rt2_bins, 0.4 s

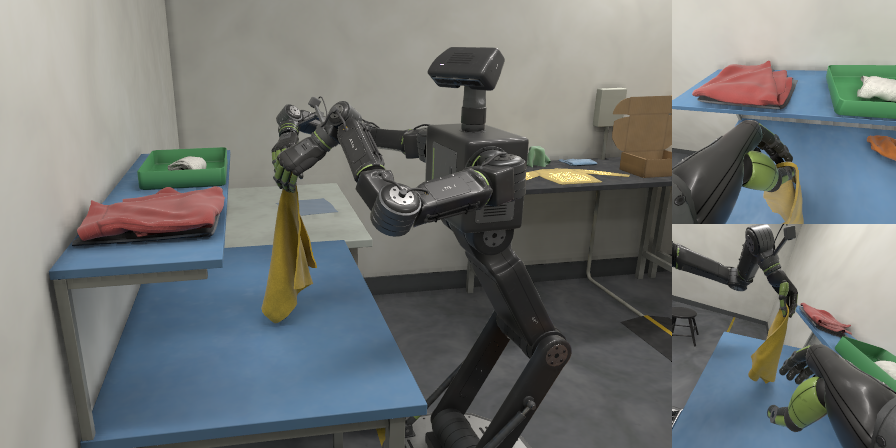R 462 -247 1168, -14 39 -91, 44 85 29, 47, tips 15 16 125, 21 78 125, 4 78 126, -13 78 122, -28 80 110. L 530 10 1212, 18 -50 -85, -92 -38 3, 3, tips 15 -38 125, 21 -56 125, 4 -55 125, -12 -50 122, -27 -52 109. Base. Camera 719 1440 1574, -20 -93 -31, -98 22 -1

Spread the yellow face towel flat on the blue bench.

0 127 125 116 121 144 76 130 128 128 128 128 128 128 128 128 128 128 128 128 128 128 128 134 122 130 132 131 166 250 128 128 128 128 128 128 128 128 128 128 128 128 128 128 128 128 128 128
